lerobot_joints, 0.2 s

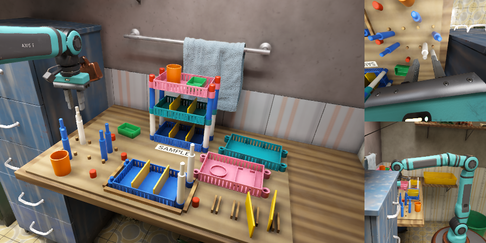R joints -24 -4 102 0 81 -1, 573 224 175, 0 0 -100, -41 91 0, 32. Camera 111 -514 563, 75 46 -48, 55 -84 5
{"j1.pos": -23.7, "j2.pos": -3.7, "j3.pos": 102.1, "j4.pos": -0.2, "j5.pos": 81.3, "j6.pos": -0.5, "grip.pos": 29}

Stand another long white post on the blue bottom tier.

{"j1.pos": -23.4, "j2.pos": -3.5, "j3.pos": 104.2, "j4.pos": -0.2, "j5.pos": 79.1, "j6.pos": -0.8, "grip.pos": 29}
